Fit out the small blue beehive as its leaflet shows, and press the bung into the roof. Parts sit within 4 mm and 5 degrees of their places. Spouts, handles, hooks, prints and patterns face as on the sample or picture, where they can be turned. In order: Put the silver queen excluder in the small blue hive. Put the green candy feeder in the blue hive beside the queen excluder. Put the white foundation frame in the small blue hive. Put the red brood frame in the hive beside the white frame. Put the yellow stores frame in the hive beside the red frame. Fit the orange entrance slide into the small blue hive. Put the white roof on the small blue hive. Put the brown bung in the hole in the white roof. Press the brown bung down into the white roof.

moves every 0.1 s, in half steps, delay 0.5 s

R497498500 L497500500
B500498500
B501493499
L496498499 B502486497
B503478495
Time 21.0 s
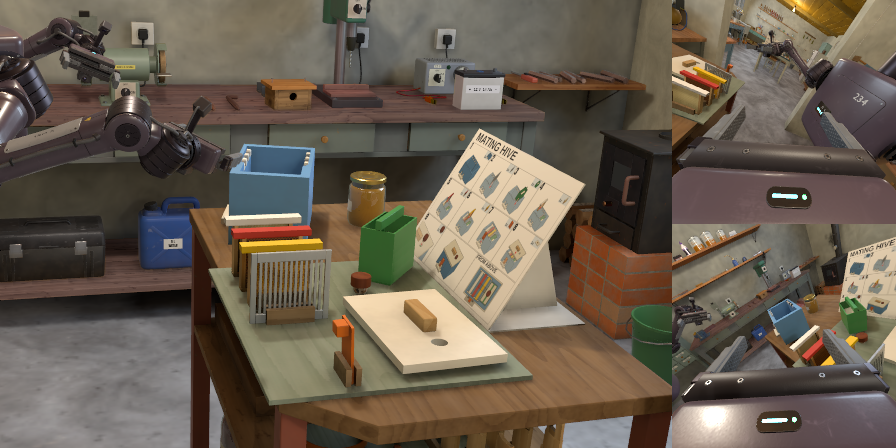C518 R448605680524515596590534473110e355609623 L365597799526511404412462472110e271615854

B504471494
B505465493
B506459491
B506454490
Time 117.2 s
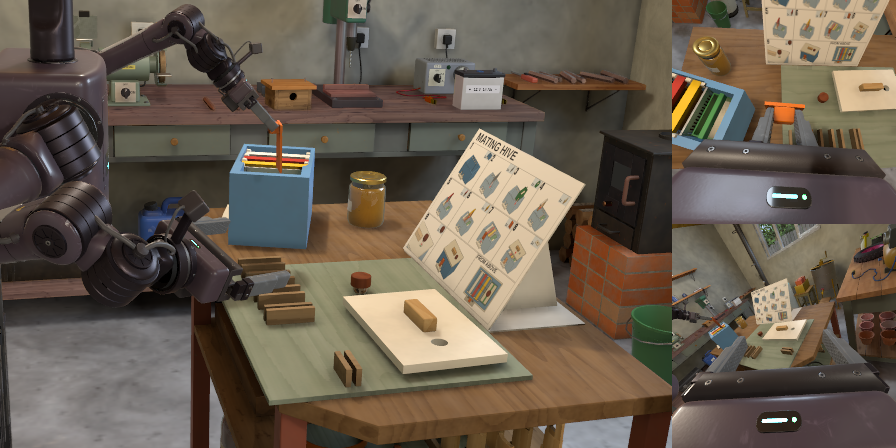C518 R480605537562515577570534437110e371608525 L473614765567573513519500402028e363593774

Le493486501
hold
Le494486500
hold
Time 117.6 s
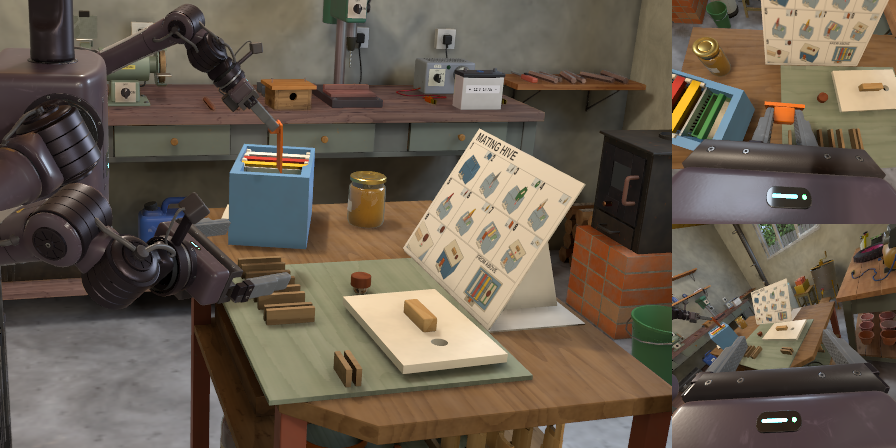C518 R480605537562515577570534437110e371608525 L473614764567573513519500402028e362593774

Re499496499 Le494488500
hold
Re499500499 Le496488499
Re503506500
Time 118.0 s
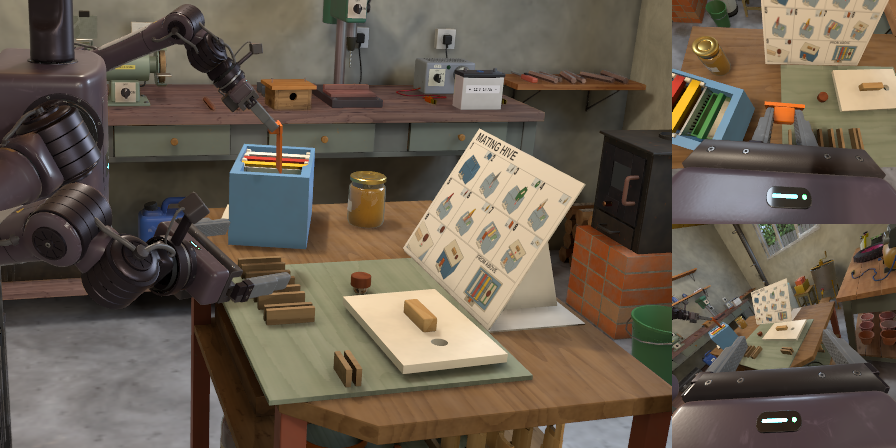C518 R480605537562515577570534437110e371608525 L473614764567573513519500402028e361590774

Le493490498
Re503504500 Le493486498
hold
Re501500499 Le496486499
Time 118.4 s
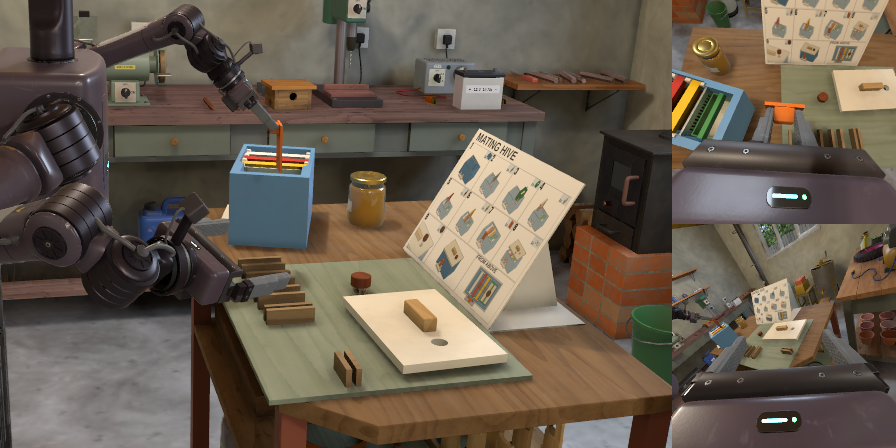C518 R480605537562515577570534437110e371607525 L473614764567573513520500402028e360588773

hold
Re501500499 Le494484497
hold
Le493482496
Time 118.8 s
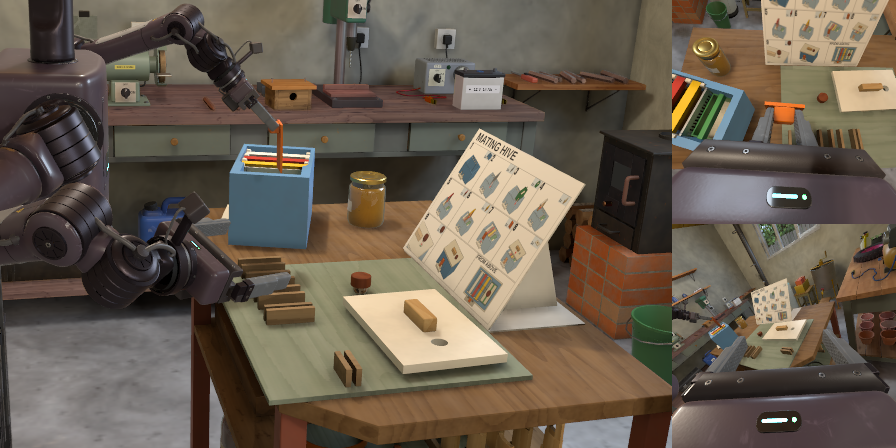C518 R480605537562515577570534437110e371608525 L473614764567573513519500402028e359586773

Le490478496
Le493478496
Le493480496
Le492474494
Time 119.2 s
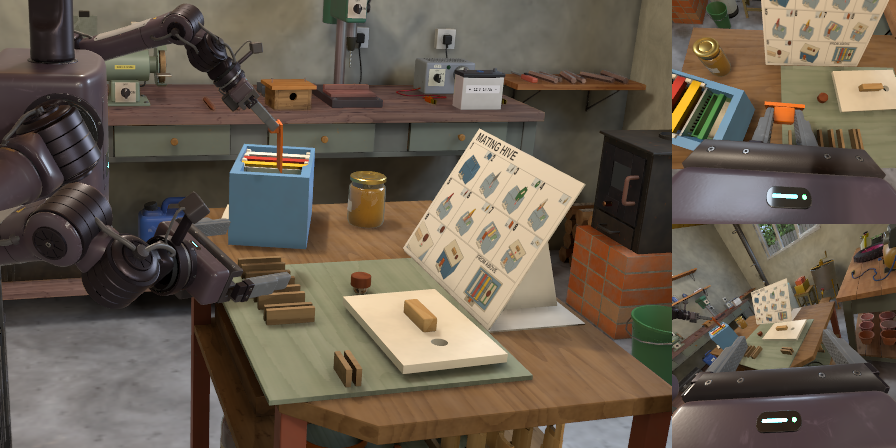C518 R480605537562515577570534437110e371608525 L473614764567573513519500402028e358583773

Le489466491
Le490464490
Le492462489
Le490454484
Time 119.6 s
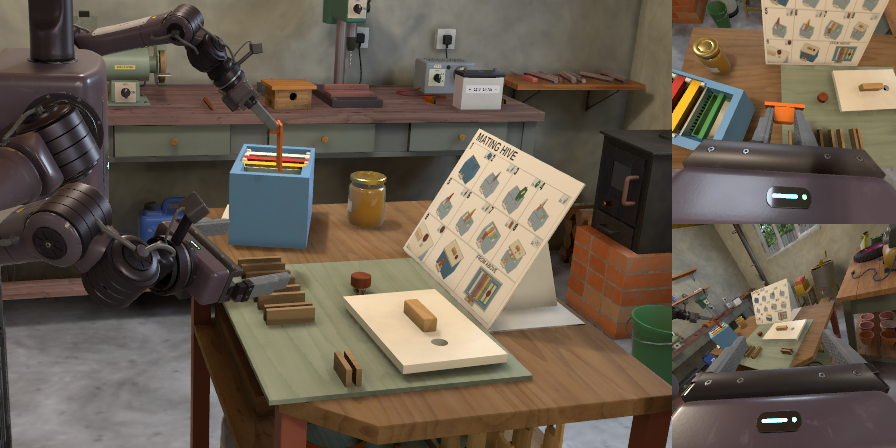C518 R480605537562515577570534437110e371608525 L473614764567573513520500402028e356579772

Le490448481
Le492444477
Le495440474
Le498438472
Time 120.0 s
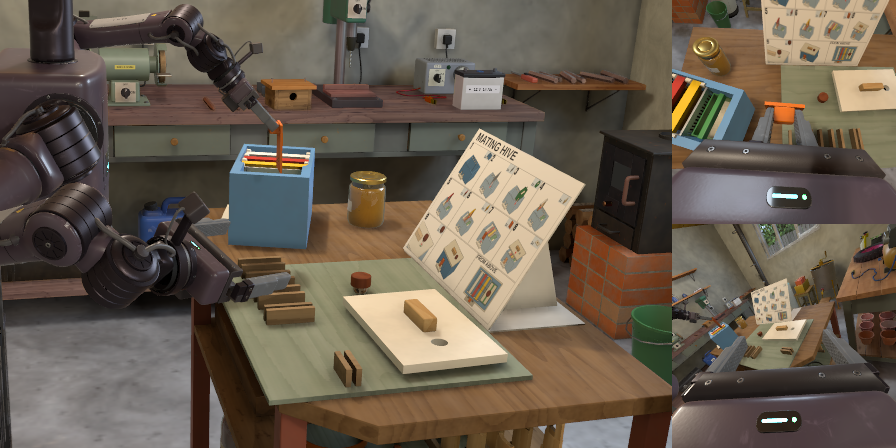C518 R480605537562515577570534437110e371608525 L473614764567573513520500402028e354570770

L494500508e496456476
L490500518e492482486
L484500538500504500500
L476500559500506500500
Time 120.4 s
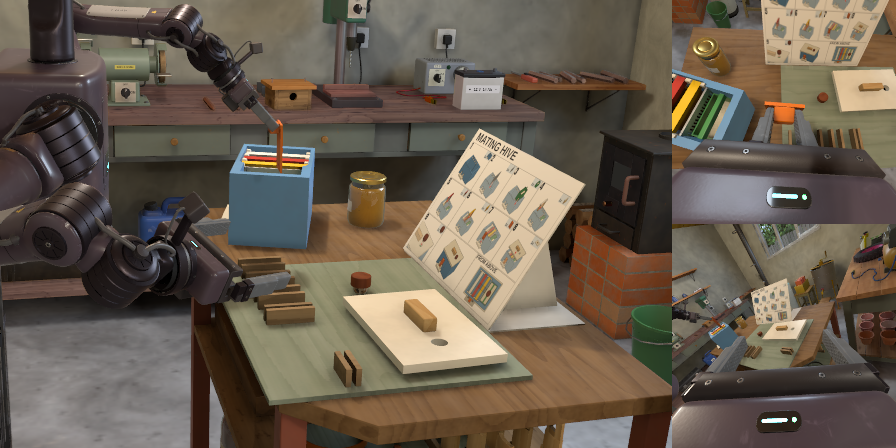C518 R480605537562515577570534437110e371608525 L473614764567573513520500402028e353558765

L469502577500506500500
L465502590500506500500
L462504596500506500500
L462504598500506500500
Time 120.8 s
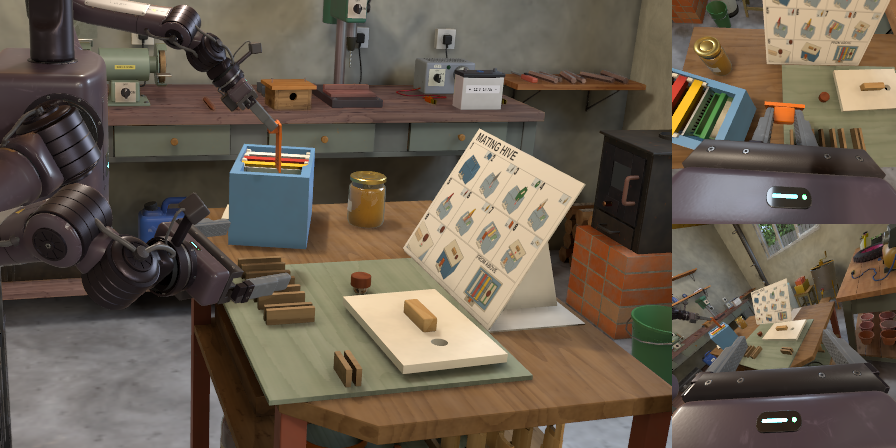C518 R480605536562515577570534437110e371608525 L472614767567573513519500402028e352552761

L462504598501506501500
L462504598501506501500
L462502598500508500500
L462502596500508500500
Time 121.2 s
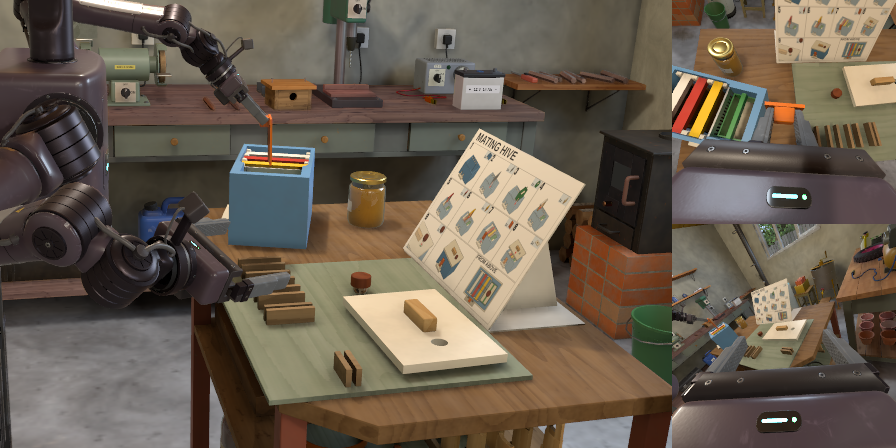C518 R480605537562515577570534437110e371608525 L465615787568573509513500401028e346552758

L462504596501506501500
L463502597501506501500
L463502597500506500500
L463502597500506500500
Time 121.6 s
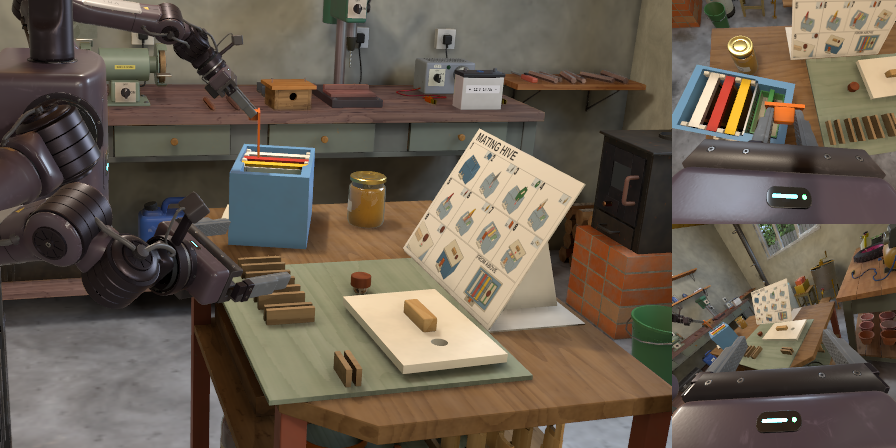C518 R480605537562515577570534437110e371608525 L457616809568573505508500400028e348552760

L465510590500506500500
L468520579501506501500
L476534556
L484548532
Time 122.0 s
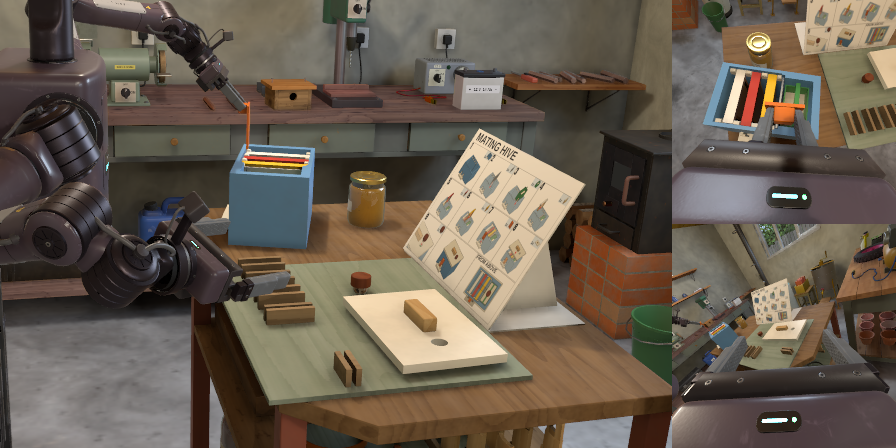C518 R480605537562515577570534437110e371608525 L449617830567574501502500400028e355555764

L491554514500500500500
L496554504
L499554499
L500554497
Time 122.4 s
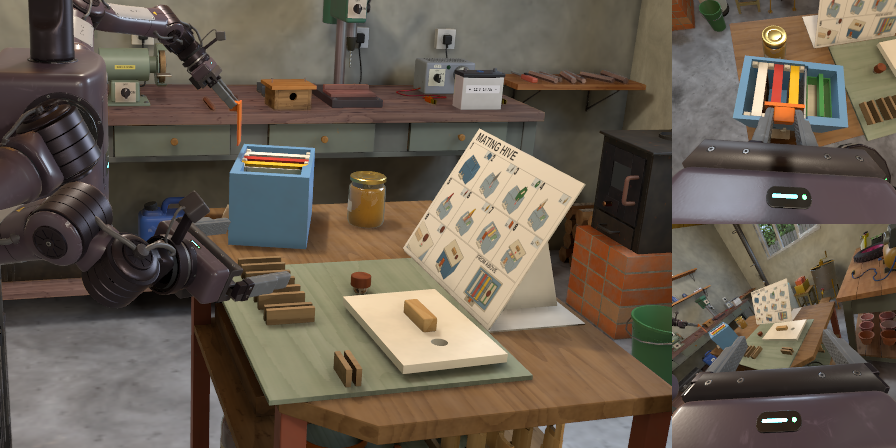C518 R480605537562515577570534437110e371608525 L443622847567575498497500400028e367561770

L499554499
L497552497
L497546497
L499538499
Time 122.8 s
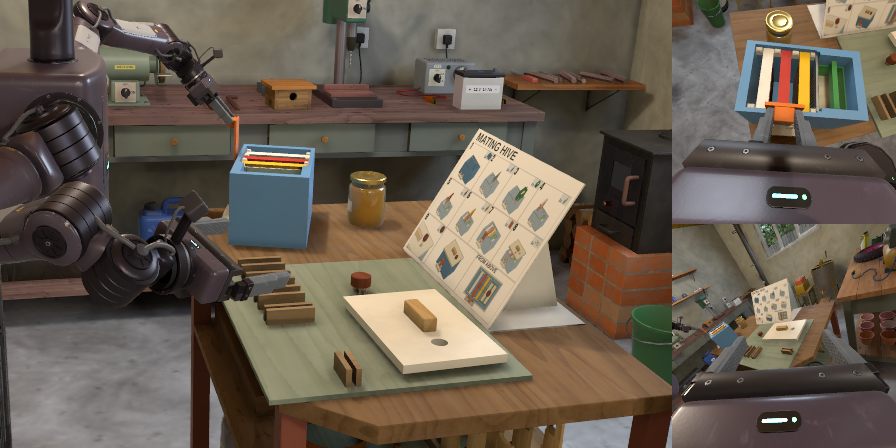C518 R480605537562515577570534437110e371608525 L442635849567575498497500400028e368568773

L499528499
L497518497
L497510497
L499504499
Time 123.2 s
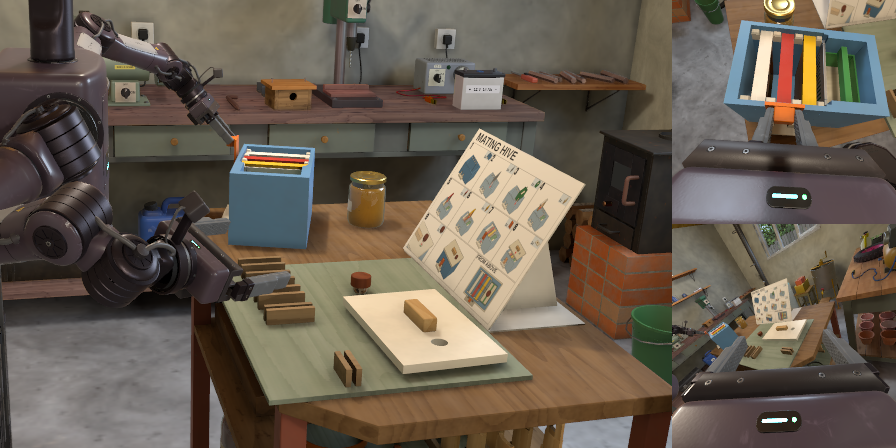C518 R480605537562515577570534437110e371608525 L442646849567575498497500400028e369574774

L499502499
hold
L499500499
hold
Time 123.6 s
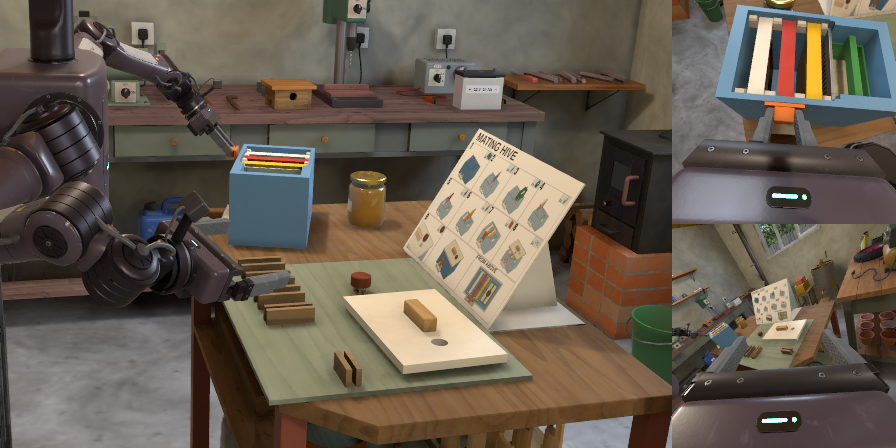C518 R480605537562515577570534437110e371608525 L442652849567575498497500400028e370577775

hold
hold
hold
L497496497
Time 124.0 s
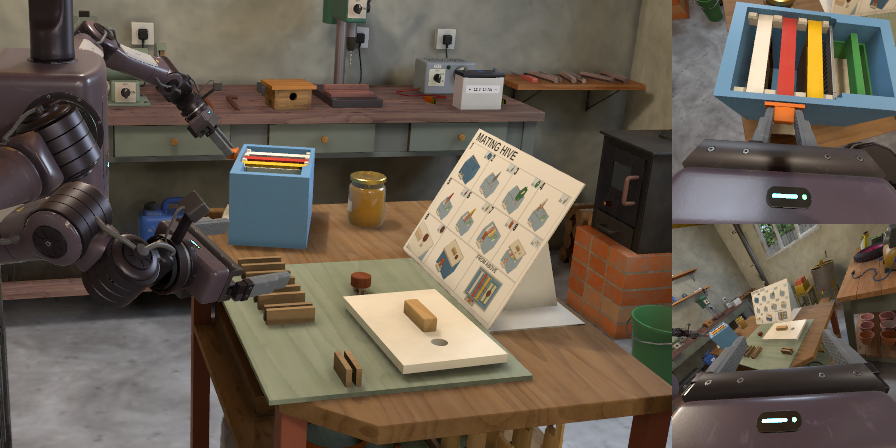C518 R480605537562515577570534437110e371608525 L442652849567575498497500400028e370577775

L496496496
hold
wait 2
L503502497
L507506499
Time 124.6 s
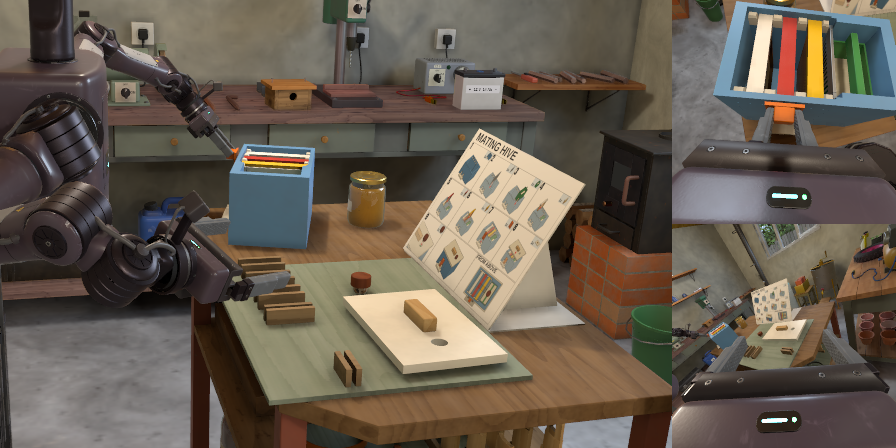C518 R480605537562515577570534437110e371608525 L442652849567575498497500400028e370577775

L504514499
L501522499
L499532499
L499540499
